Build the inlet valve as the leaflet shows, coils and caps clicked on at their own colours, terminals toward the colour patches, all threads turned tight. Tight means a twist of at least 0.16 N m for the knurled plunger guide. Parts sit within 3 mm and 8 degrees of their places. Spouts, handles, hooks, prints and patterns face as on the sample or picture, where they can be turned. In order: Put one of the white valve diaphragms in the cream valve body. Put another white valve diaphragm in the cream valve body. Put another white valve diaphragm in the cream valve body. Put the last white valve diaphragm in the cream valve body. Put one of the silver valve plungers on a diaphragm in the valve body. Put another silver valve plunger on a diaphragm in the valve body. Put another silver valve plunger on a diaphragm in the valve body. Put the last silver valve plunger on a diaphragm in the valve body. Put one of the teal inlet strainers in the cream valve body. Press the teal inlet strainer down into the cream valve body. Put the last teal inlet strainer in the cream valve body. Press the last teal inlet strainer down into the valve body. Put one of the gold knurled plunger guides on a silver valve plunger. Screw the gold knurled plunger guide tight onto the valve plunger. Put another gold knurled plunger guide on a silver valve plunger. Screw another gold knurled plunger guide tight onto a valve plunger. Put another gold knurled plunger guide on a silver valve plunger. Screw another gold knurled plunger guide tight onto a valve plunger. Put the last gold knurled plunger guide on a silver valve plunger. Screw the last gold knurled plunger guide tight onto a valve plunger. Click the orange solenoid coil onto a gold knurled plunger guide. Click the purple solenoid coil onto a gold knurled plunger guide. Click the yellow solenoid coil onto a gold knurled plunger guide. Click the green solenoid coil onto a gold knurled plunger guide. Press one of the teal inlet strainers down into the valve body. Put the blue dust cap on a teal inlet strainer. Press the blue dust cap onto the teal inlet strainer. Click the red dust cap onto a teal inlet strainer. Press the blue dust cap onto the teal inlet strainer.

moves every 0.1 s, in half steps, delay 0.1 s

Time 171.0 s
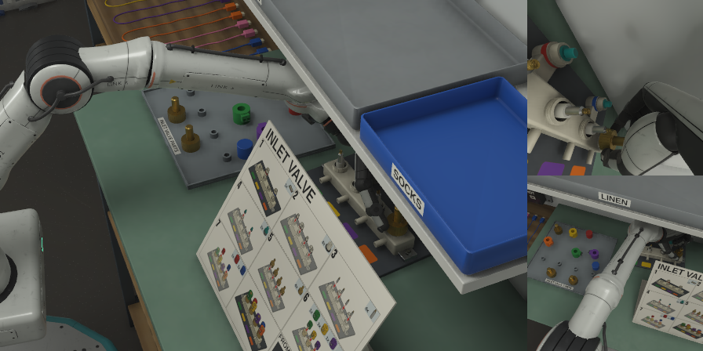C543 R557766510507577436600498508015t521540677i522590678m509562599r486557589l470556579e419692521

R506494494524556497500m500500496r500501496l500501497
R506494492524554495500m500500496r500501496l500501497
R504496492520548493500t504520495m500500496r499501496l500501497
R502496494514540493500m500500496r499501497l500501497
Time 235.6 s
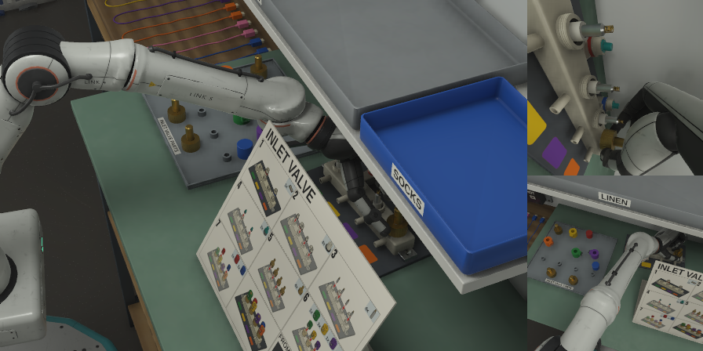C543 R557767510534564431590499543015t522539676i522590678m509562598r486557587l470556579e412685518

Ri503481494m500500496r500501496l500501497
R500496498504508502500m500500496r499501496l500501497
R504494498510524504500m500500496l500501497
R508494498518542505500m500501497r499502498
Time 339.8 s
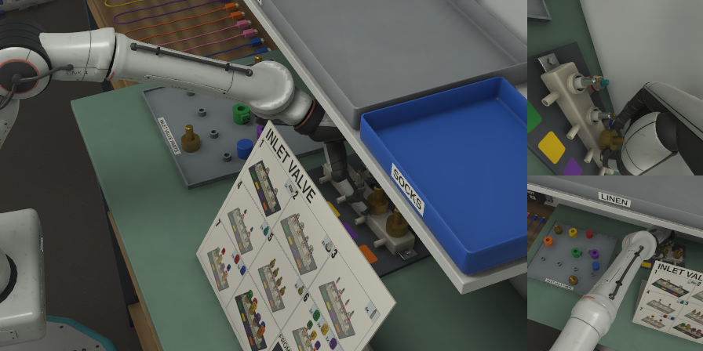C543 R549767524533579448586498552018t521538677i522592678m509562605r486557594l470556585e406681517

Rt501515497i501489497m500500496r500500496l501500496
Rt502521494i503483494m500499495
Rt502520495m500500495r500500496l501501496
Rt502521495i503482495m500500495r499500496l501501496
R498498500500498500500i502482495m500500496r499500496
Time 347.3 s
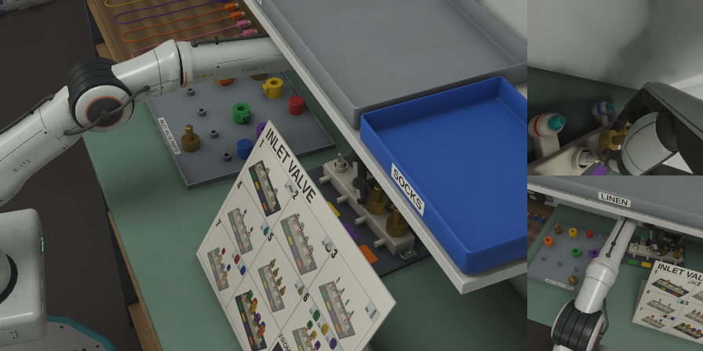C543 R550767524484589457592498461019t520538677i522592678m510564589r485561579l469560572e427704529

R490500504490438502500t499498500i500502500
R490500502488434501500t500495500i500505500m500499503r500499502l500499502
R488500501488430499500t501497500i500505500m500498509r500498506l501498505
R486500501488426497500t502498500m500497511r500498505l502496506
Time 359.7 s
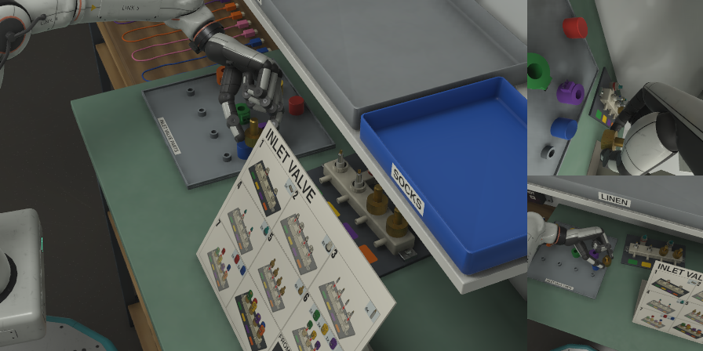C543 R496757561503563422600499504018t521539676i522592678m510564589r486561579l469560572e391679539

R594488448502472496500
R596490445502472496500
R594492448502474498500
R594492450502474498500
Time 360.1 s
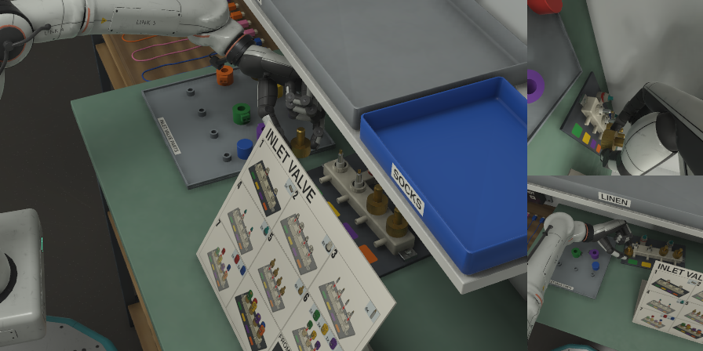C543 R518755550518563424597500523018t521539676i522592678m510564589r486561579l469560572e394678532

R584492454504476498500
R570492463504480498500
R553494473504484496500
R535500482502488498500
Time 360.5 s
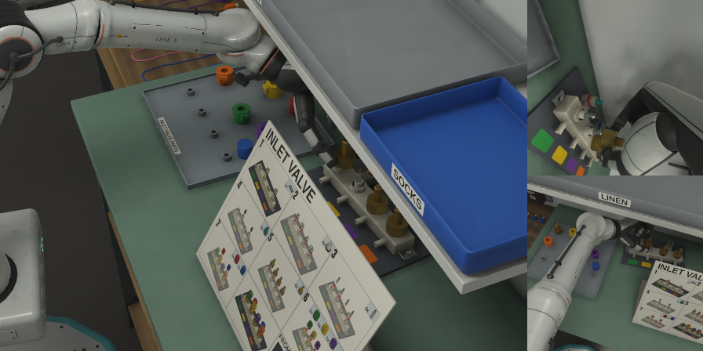C543 R537754541529564429592500538018t521539676i522592678m510564589r486561579l469560572e400679527

R516500491
hold
hold
R498500500t502517496i502485496
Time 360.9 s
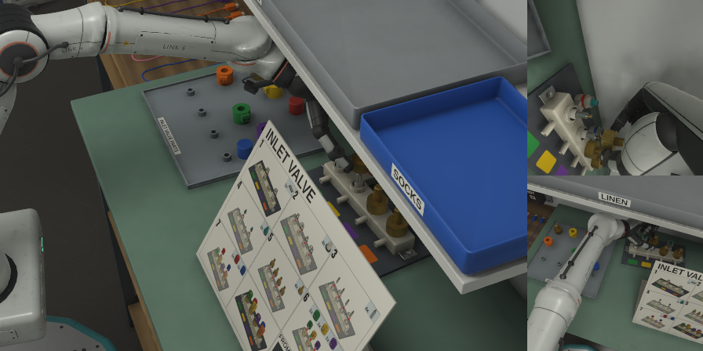C543 R542754538533564431590499543018t521539676i522592678m510564589r486561579l469560572e401680526

R498504502500500498500t502518495i502483495
R498508502t502519495
R498508500
R498510498
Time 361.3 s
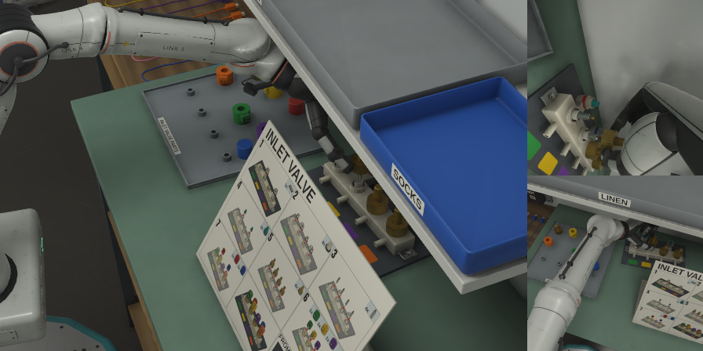C543 R542756539534564431590499543018t522539676i521592678m510564589r486561579l469560572e401680526

R498514498
R498522498
R498526498
R498528498
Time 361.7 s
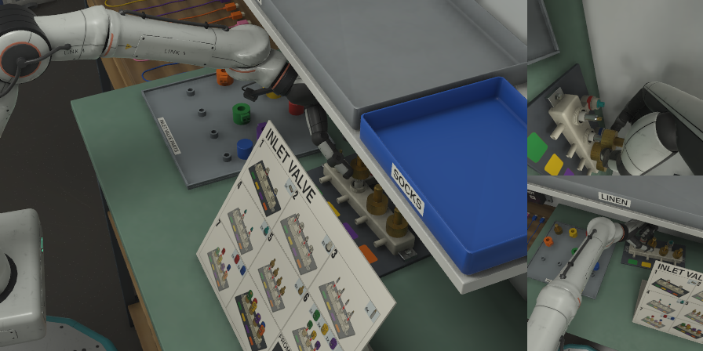C543 R542759539534564431590498543017t522539676i521592678m510564589r486561579l469560572e402681527

R498526498
R498520498
R500512498500502500500
R502506500500514500500
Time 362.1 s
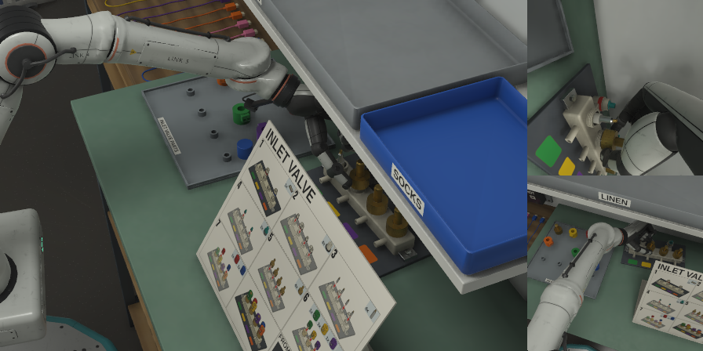C543 R542765539534563431590499543017t522539676i521592678m510564589r486561579l469560572e404682528

R506502502500530500500
R508502502500544498500
R508500502500552498500
R508500502500554500500
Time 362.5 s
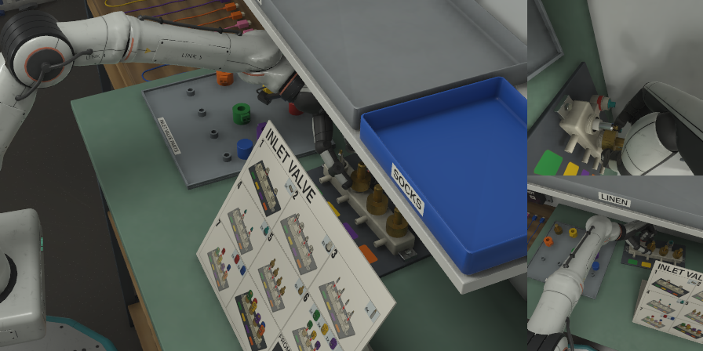C543 R543766539520564425597498524017t520539676i521592678m510564589r486561579l469560572e411688533

R506502502498546500500
R502502500498532500500
R498502500498516500500
hold
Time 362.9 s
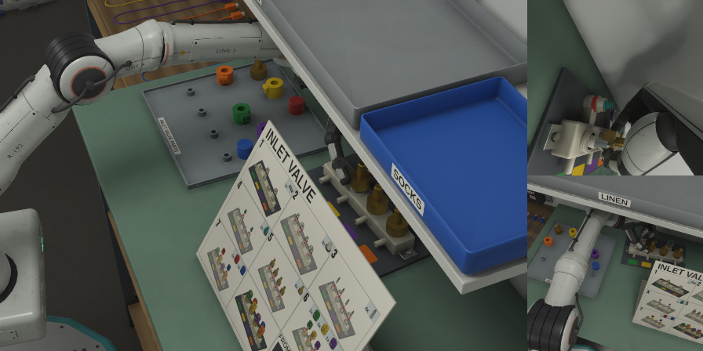C543 R543766539494564423600498491017t519539676i521592678m510564589r486561579l469560572e423704541

hold
hold
Rt503510498i502490498
R498502498502500500500t500501500i500499500
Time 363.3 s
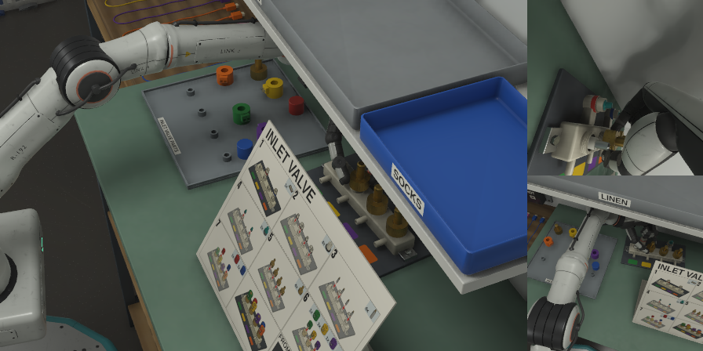C543 R543766539493563423599498489017t519539676i521592678m510564589r486561579l469560572e423705542

R496500498508486500500t500499500i500501500
R494496494514470499500t500499500i500502500
R492490492522458501500t501500500i500503500
R490492490526450503500t500499500i500503500
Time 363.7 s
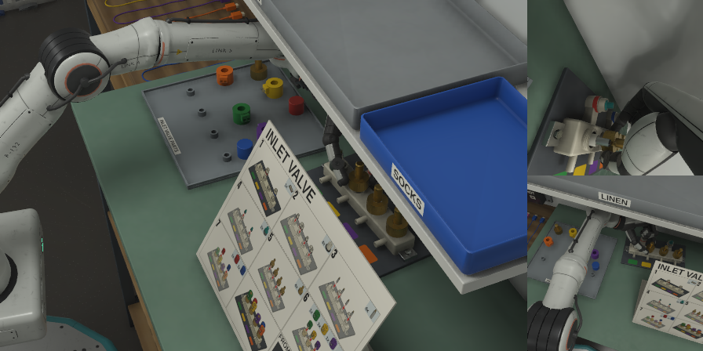C543 R543766539501567426600498499021t520536676i522594678m510564589r486561579l469560572e419698538

R490492490526452505500t500499499
R492494492524460505500i500502500m500500502r500499501l500499501
R494494494520466505500t501500500i500502500m500499508r500498506l501498505
R494494494518468505500t501500501m499497510r500498505l501498504
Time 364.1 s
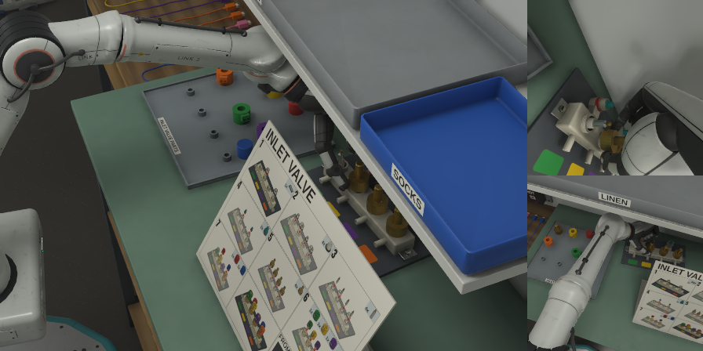C543 R542766538521578442594499533024t520535676i521597678m510564590r486561579l469559572e406683526

R496494492516470507500m499499510r500498509l501498507
R498494492516472507500t501499500m500498505r500500506
R498494494514474507500m500500503r500501505l500500504
R498494494512476505500m500501503r500500503l500500502
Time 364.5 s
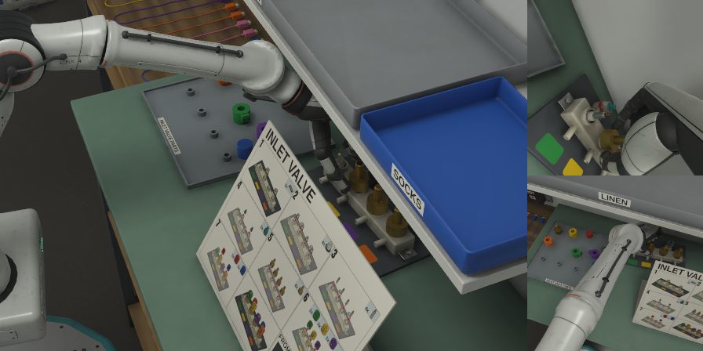C543 R542766538529586458583499556024t521535676i522599678m509560602r486559590l469556580e402679518

R500494496508484504500l501500502
Rm500501503r500499502l501500502
Rr500499502l501500502
R498498498502500500500l500499502
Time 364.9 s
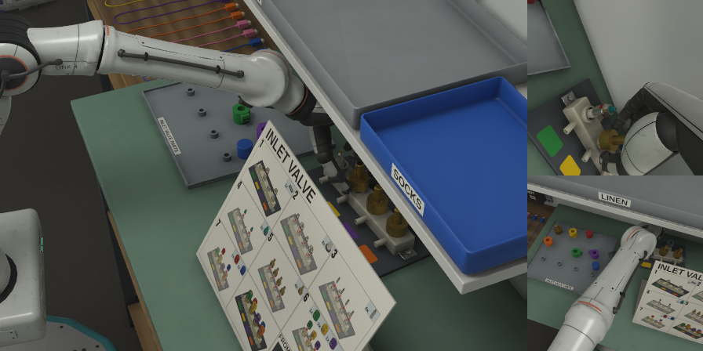C543 R542766538531588464577499563025t521534676i522599678m509561604r486558592l470556583e402679517

hold
Rm499501501
R500500498t500501500i500499500
Rt500504500i499495500m500500501
Rm500500501
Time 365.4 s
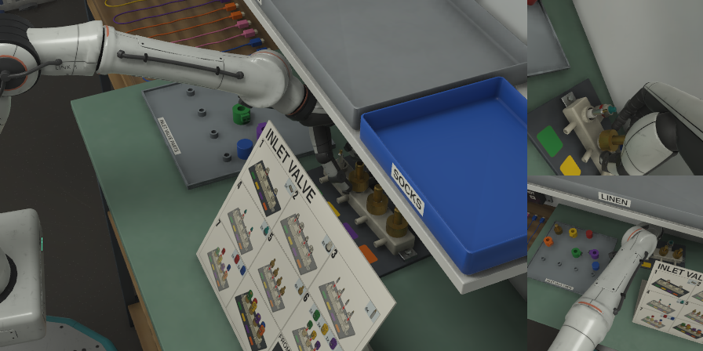C543 R542766538531588465577498563024t521535676i522598678m509562605r486557594l469555585e402679516

Rt500503500i500495500
Rt500498500i500494500
R498498498500498500500
Rt500501500i500498499
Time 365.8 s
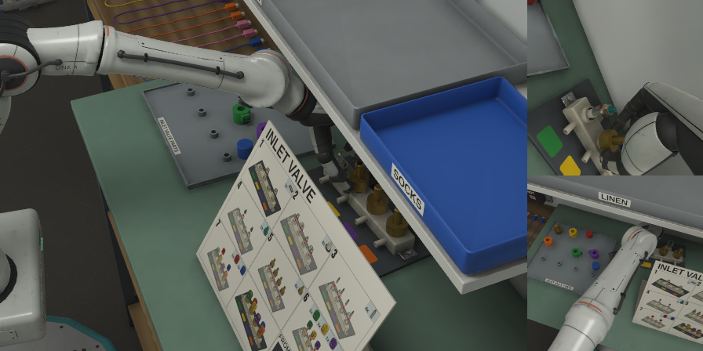C543 R542766538531588465577498563020t521536676i521593679m509562605r486557594l469555585e402679516

R500500500502510500500t501509499i501492498m500500498r500500498l501501498
R500500500502524500500t501516497i502485496m500500495r500500496l501501496
R502500502500534502500t502518496i503482495r500500496
R502498502500542502500m500500495r500500496l501501496
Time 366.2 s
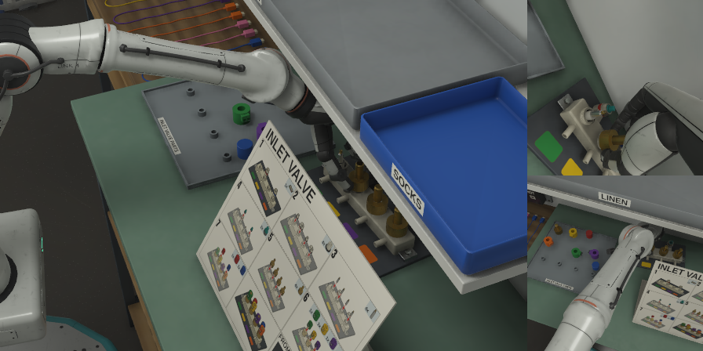C543 R542766538526589463584498554016t520539676i522591678m509562601r486557591l470556582e402679517

R502498500500546500500t503518496i502482495m500500496r500500496l501501497
R504498500500550498500i502482495m500500496r500500496l501501497
R506498502500560500500m500500496r500501496l500501497
R506498500500568500500m500500496r499501496l500501497
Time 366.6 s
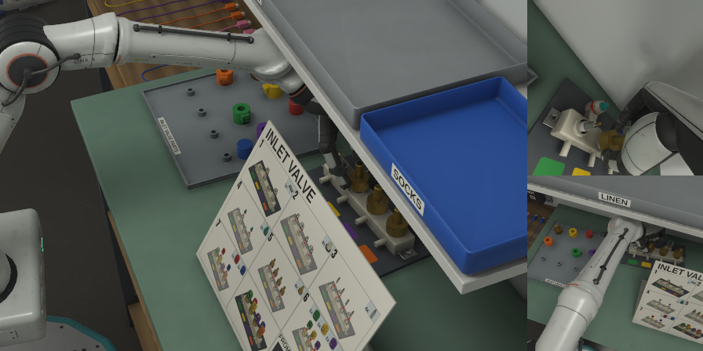C543 R543766538511590457598498520016t520539676i522590678m509562596r486557586l470557577e407683523

R506498500500570498500m500500496r499501496l500501497
R506498498498568498500t504519495m500500496r499501496l500501497
R504498498498560500500
R504498498498548500500m500502498r500502498
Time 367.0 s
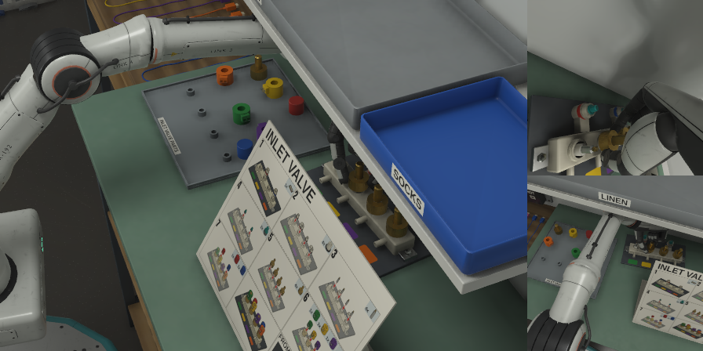C543 R543765538489590459595497469016t520538677i522590678m509562591r486559581l469559573e419695531

R502498498498530500500
R500498500498512502500
R498498500
hold
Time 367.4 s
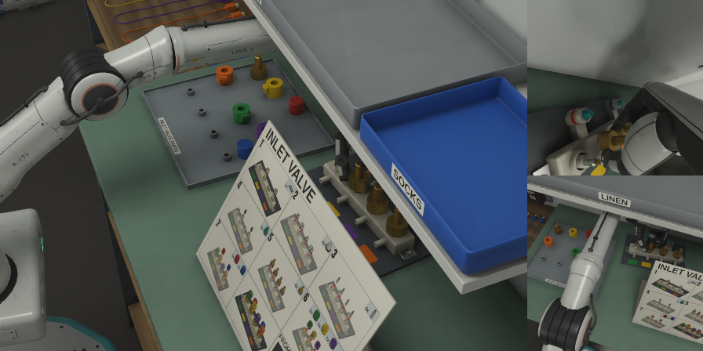C543 R543766538481590461587497451017t520538677i522590678m509564589r486560580l469559573e427707536

Rt504518495i502484495r500501499
Rt502509498i501492498r500501500
R498498500500502500500t500499500i501500500r500499500
R498498500500492500500t500499500i500501500r500499500
R496498500500472500500t500498500i500501500
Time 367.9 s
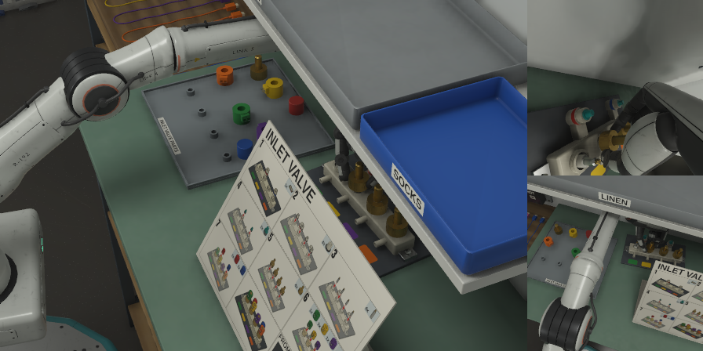C543 R543766538481590461587497451019t520537677i522591678m509564589r486560580l469559573e427707536

R494496498500454500500t500498500i500501500
R492498498500444500500t500497500i500502500
R490498500500436500500t501496500i500506500m500501504r500498503l500498505
R488498501500428498500t501498500m500498509r500498509l500498504
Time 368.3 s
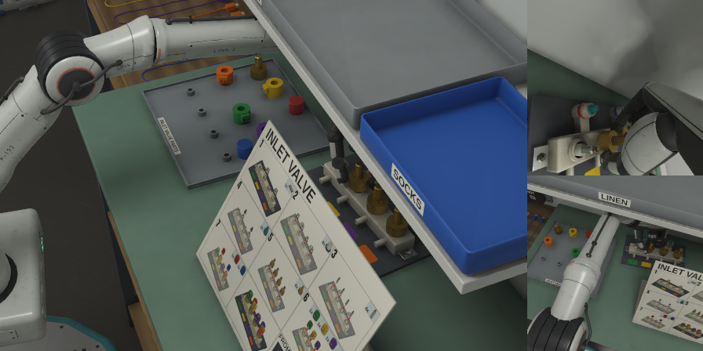C543 R543765538492589456598498479023t520535677i522593678m509564589r486559580l469559573e419694531

R490498498502428498500t501501500m500495509l501496505
R490498496502436498500m500498508l501499506
R492498496502446500500m499500507r500500503l501499505
R494498496502452500500m499502505r500500503l500501504
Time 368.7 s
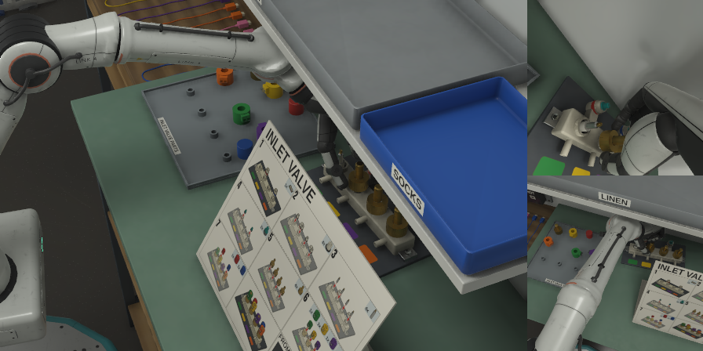C543 R542766538516588456595499531024t521534677i522599678m509560600r486557589l470555580e406682522

R496498494502458500500m500501503r500500503l500500503
R496498494502464498500r500500503
R498498494504476498500
hold
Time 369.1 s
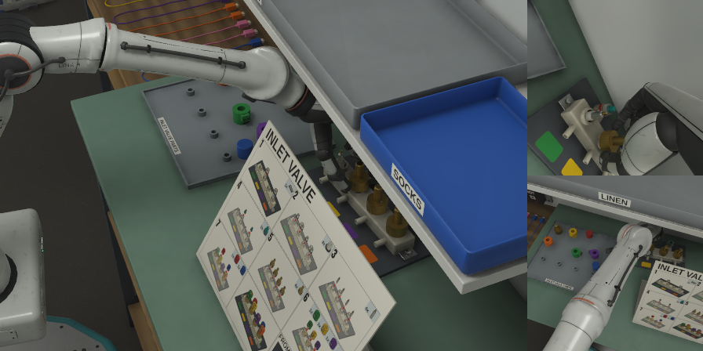C543 R542766539529588463580499560025t521534677i522600678m509562605r486557593l469556584e402679517

hold
Rm499500501
Rt500501500i499497500
R498498498500500500500t500505500i499494500m500500501
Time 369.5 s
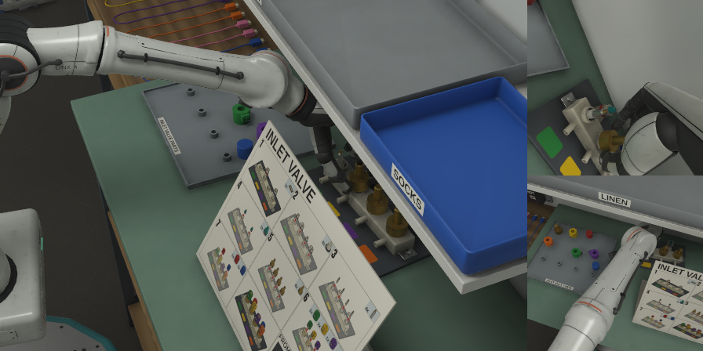C543 R542766538531589465578498563025t521534677i522599678m509562605r486557593l469556585e402679516

Ri499494499
Rt500504500i500493499
Rt500499500i500494500
Rt500501500i500499500
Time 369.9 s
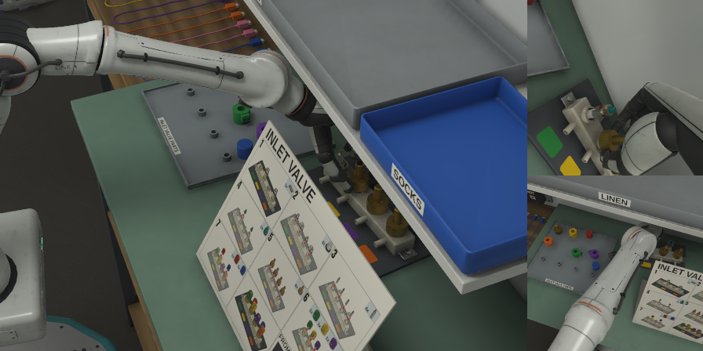C543 R542766538531588465578498563018t521538677i521593678m509562605r486557593l469556585e402679516

Rt501509498i501493498m500500498r500500498l501500498
Rt501516496i502486496m500499495r500500496l501501496
Rt501513497i502488497m500500495r500500496
Rt501513497i502487497m500500495r500500496l501501496
R498498500500498500500m500500495r499500496l501501497
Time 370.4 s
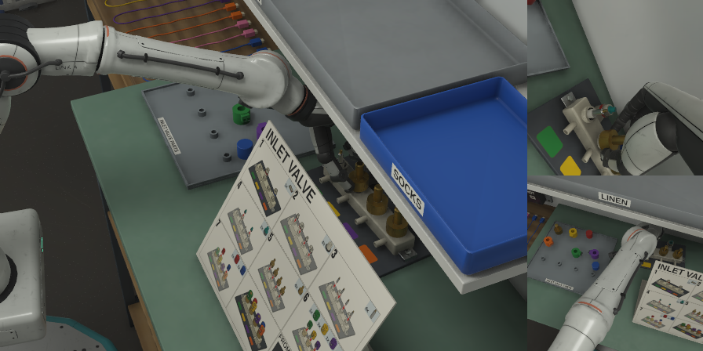C543 R542766538531588465578498563016t521540676i522592678m509561601r486557590l470556581e402679516

Rm500500496r499500496l501501497
R498500498500498500500m500500496r500501496l500501497
R500500500500508502500m500500496r500501496l500500497
R500500500500524502500t502514497i502487496m500500496r500501496l500501497
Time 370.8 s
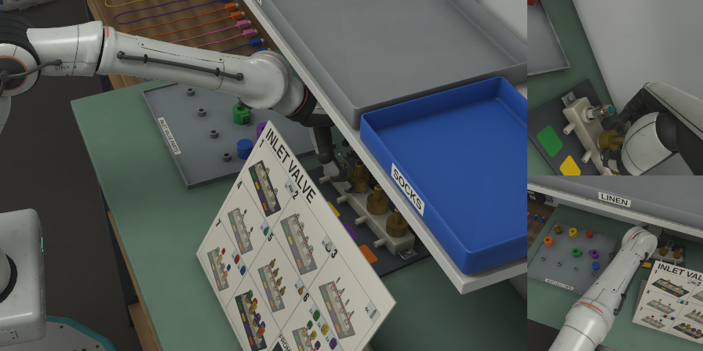C543 R542766538531588465577498564016t521539676i522592678m509562595r486558585l470558577e402679516

R502500502500536500500t502515497i502486496m500501496l500501497
R502500502500542500500t501517496i502484495r499502498
R504500502500546500500t502519495i503482495m500502498r499502498l500501498
R504500502500550500500t502518495i503482495
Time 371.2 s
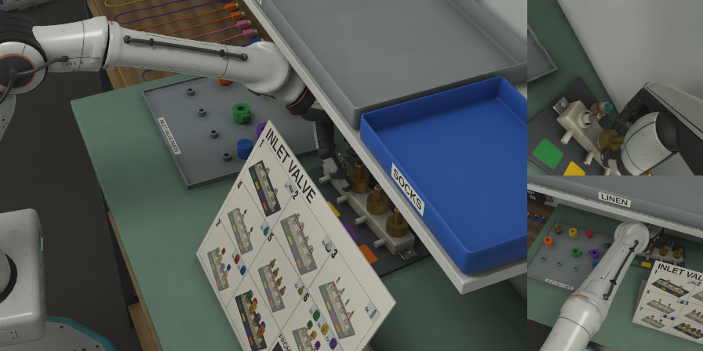C543 R542766538521589460590498544016t521540676i522592678m509563590r486559581l469559573e404680520

R506498502500560500500r500502499
R508498500500570500500
R508498500500572498500
R506498500500568498500
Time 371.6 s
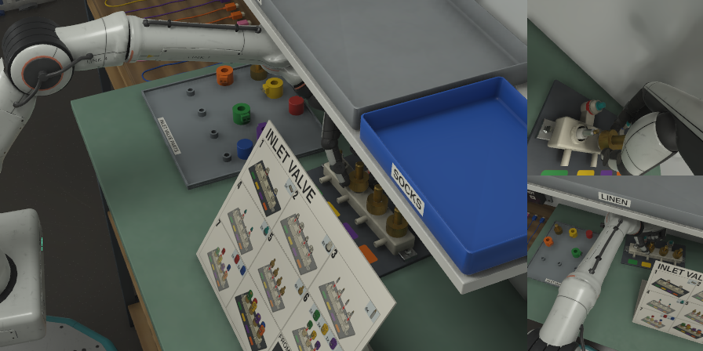C543 R543766538502590456600498500017t521540676i522591678m509564589r486561579l469560572e412688527

R504498498498560500500
R504498498498550500500
R502500500498532500500
hold
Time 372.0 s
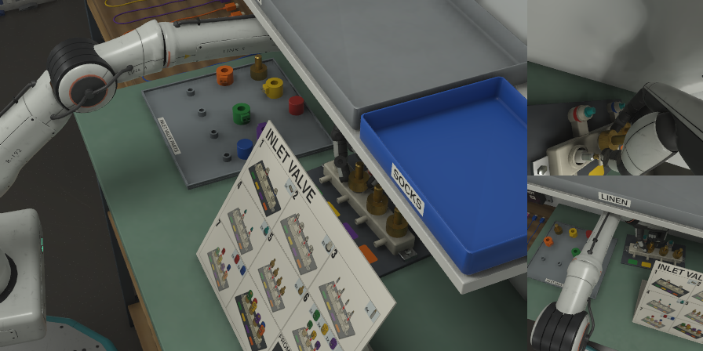C543 R543766538484591461590497456017t521539676i522591678m509564589r486561579l469560572e425703535

hold
R498498500500500500500t504518495i502484495
R500498500500502500500t502509498i501492498
R500498500500500500500t500499500i501500500
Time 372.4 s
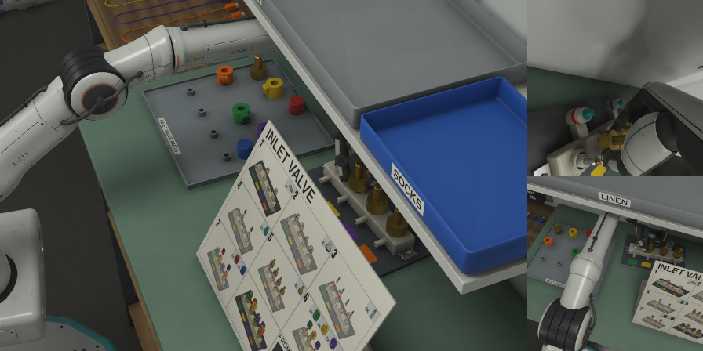C543 R543766538482590461587497452017t521539676i522591678m509564589r486561579l469560572e427707536

R498498500500484500500i500501500
R496498500500466502500t500499500i500502500
R492498500498450500500t500499500i500502500
R492498500500438500500t500497500i500503500
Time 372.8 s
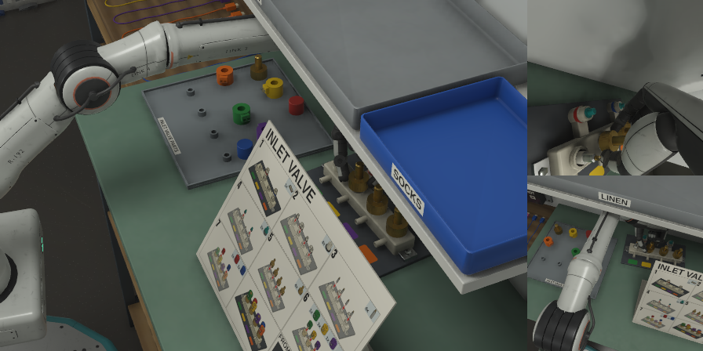C543 R543766538485590459593498462020t520537676i522593678m509564589r486561579l469560572e424701534

R490496500500432500500t500496500i500503500
R490498498500428498500t500498500i499503500m500499505r500498503l501498503
R488498499502430498500i500503500m500499508r500496504l501498505
R490498496502440500500t501501500i500502500m499499508r500497509l500498504
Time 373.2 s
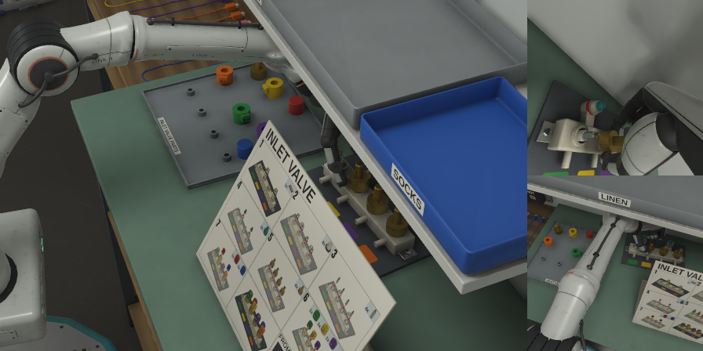C543 R543766538506589454599499511025t520534676i522596678m509564591r486560580l469559573e410686526

R492498496502448500500i500501500m499500504l501498507
R494498496502454500500m500500503
R496496494504460498500m500500503r500500503l501499506
R496498494504468498500m500500503r500500503l500500503
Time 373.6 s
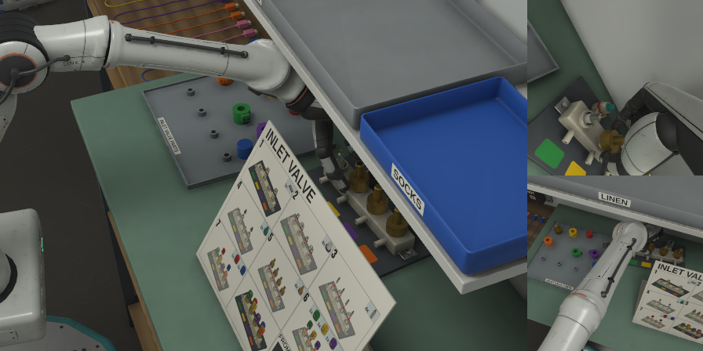C543 R542766538524588460586499550025t521534676i522599678m509563598r486557589l470556581e403680519

R498498496502482500500m500500503r500500503l500500502
Rm500500503r500500503
Rm500500503
Rm500500503r500500501
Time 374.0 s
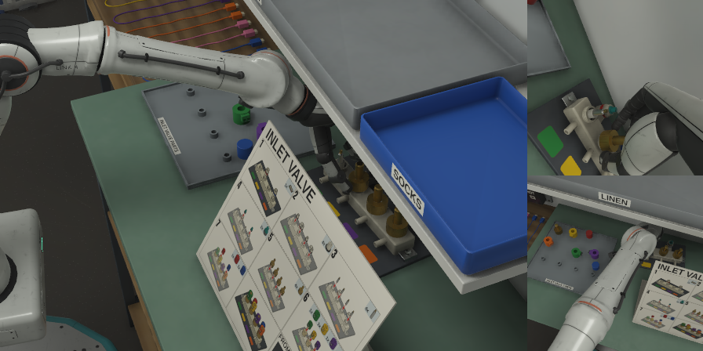C543 R542766538530588465577499563024t521535676i522599678m509562602r486557593l469556584e402679517

Rt500503500i499497500
Rt500504500i499496500
R498498498t500504500i500495500
Rt500504500i500495500
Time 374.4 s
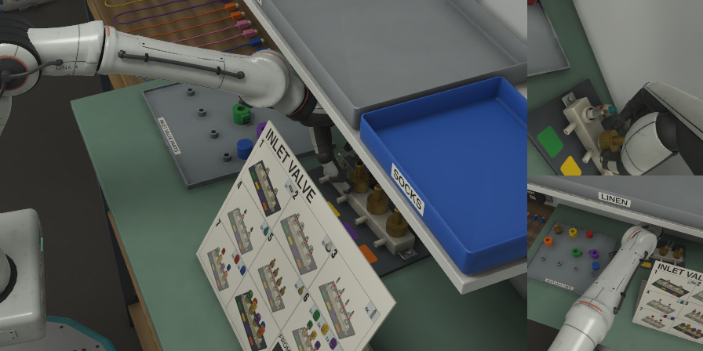C543 R542766538530589465578498563020t521537676i521596678m509562604r486557594l469556584e402679517

R500498498500498498500t500499500i500495500
R500498498500496498500i500495500
R498498498500502500500t500505499i500496499
R500500500502516502500t501514497i502490497m500500497r500500496l501500497
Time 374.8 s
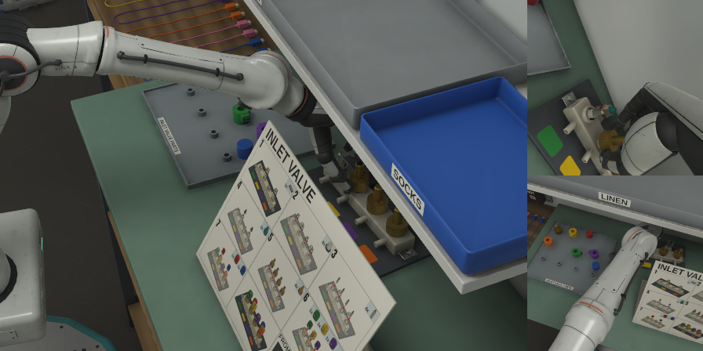C543 R542766538531588465577498564019t521537677i521592679m509562605r486557594l469556584e402679516

R502500500502528502500t501520496i502483495m500500495l501501496
R502498502500536500500t502519495i502483495r500500496
R502498502500542500500t503519495i503483495m500500495r500500496l501501496
R504498502500546500500i503483495m500500496r500500496
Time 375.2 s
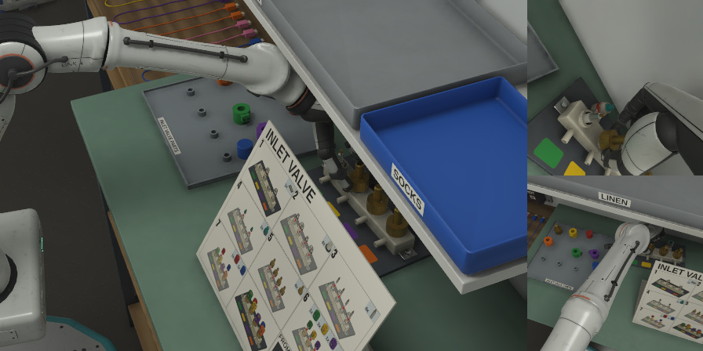C543 R542766538522589461589498545015t520540676i521591678m509562600r486557589l470556580e403680519

R504498500500552500500m500500496r500501496l500501497
R506498502500564500500t503519495m500500496r500501496l500501497
R508498500500572498500
R508498500498572498500m500500496r499501496l500501497
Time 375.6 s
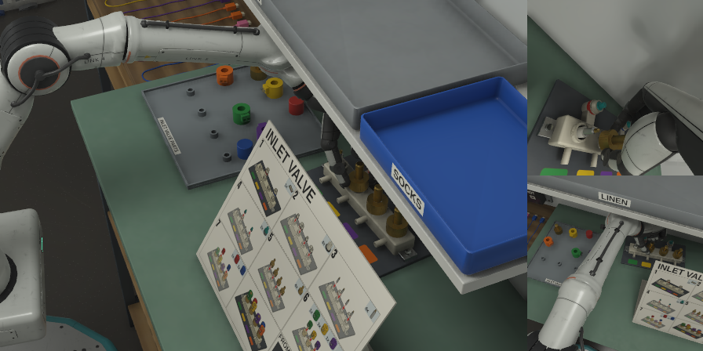C543 R543766538503590457600498503015t521540676i522590678m509563594r486558584l470558576e410685525

R506498498498564500500m500500496l500501497
R506498498498556500500
R504498498498544500500m500502498r500502498l500501499
R502498500498526500500
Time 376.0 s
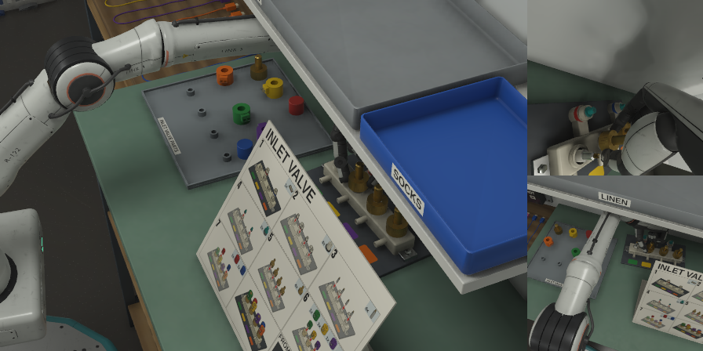C543 R543766538485591460591497458016t520539676i522590678m510563590r486559581l469559573e423700534

hold
Rt506520495r499502499
hold
Rt504516496i501487496r500501500
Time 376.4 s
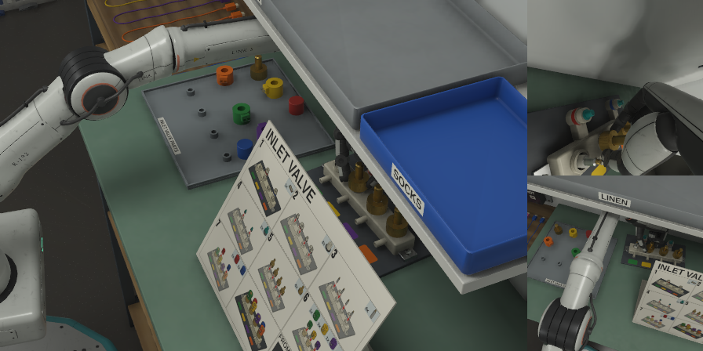C543 R543766538482590461587497451017t520539676i522590678m510564589r485561579l469560572e427707536

R498498500500500500500t501506499i500495499r500499500
Rt499500500i500501500
R498496500500486500500t500499500
R496498500500468502500t500498500i500501500
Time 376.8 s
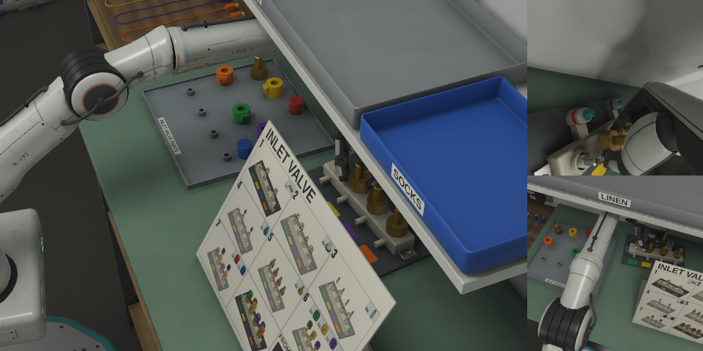C543 R543766538482590461588497452019t519538677i522592678m510564589r486560580l469560572e428707536

R492498498500450502500t500498500i500502500
R492498500500440500500t500496500i500505500m500499502r500499501l500499501
R490498500500432498500t501497500i500506500m500497505r500500505l501497504
R488498501500426500500t502499500i500504500m499499508r500499505l502496506
